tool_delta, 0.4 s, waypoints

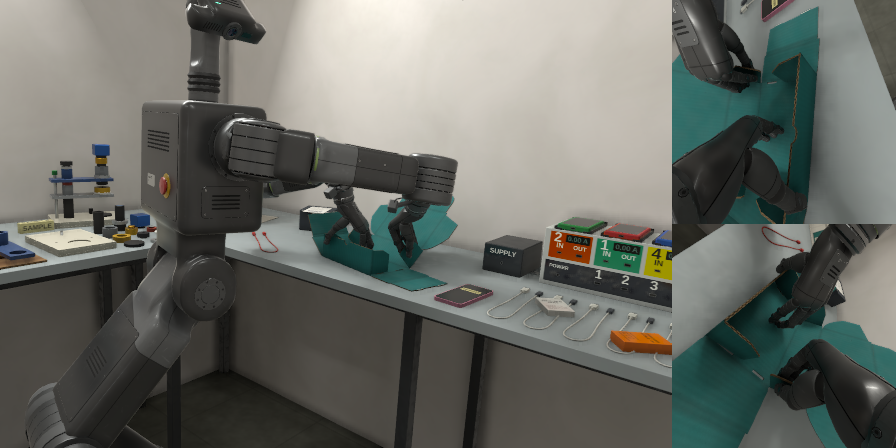R 210 346 1396, 28 96 8, -58 11 80, 0, tips 15 39 124, 20 52 126, 4 52 124, -13 51 122, -28 50 109. L 44 360 1461, -29 93 21, -93 -33 17, 96, tips 15 8 122, 21 -104 125, 4 -107 125, -13 -106 122, -28 -104 102. Base. Camera 395, 1 19 98, 100 -5 0

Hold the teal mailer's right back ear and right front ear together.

R526501511505465498501t505532483i499479490m501494496r501496498l500499499 L501500511496501501500t497499500i500498500m500487498r500501500l500500500 B500500500
